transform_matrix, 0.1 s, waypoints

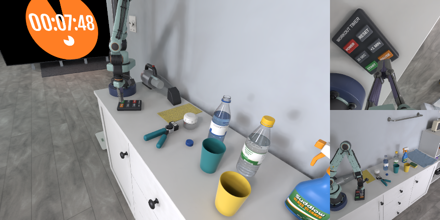R 80 -203 62, -2 5 -100, -15 -99 -5, 0. Camera 418 -894 457, -13 84 -52, 98 18 5
matrix: 0.989 -0.146 -0.022 0.080 -0.144 -0.988 0.052 -0.203 -0.030 -0.048 -0.998 0.062; gripper: 0.000

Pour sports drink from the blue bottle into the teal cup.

matrix: 0.989 -0.146 -0.023 0.080 -0.145 -0.988 0.053 -0.203 -0.030 -0.049 -0.998 0.070
